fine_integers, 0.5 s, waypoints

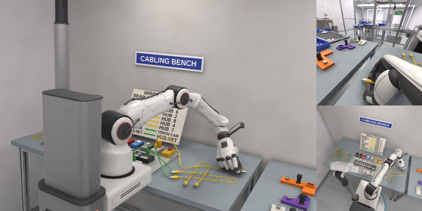R 648 -367 -1, 10 -49 -86, -98 -20 0, 1, tips 24 50 154, 26 81 157, 9 63 95, -14 59 85, -31 57 77. Base. Camera -860 -716 671, 85 48 -22, 51 -86 6
64769,-36670,-144,21289,-17420,5793,97,2441,4964,15405,2565,8131,15659,919,6251,9517,-1423,5911,8461,-3070,5724,7659,0,0,0

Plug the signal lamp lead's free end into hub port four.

64590,-36036,4286,21620,-17038,5726,0,2643,6230,14888,2789,6880,15025,922,6355,9018,-1410,6077,7985,-3062,5850,7303,0,3,4
